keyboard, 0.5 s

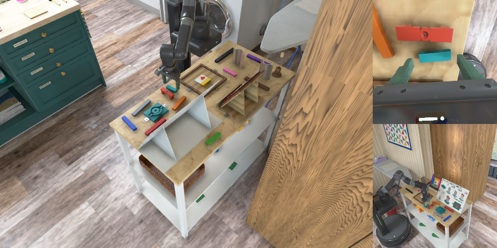R -124 1066 1159, 0 100 0, -80 0 60, 86. Base. Camera 1949, -3 78 63, 100 4 0

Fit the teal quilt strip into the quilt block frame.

> f16 w1
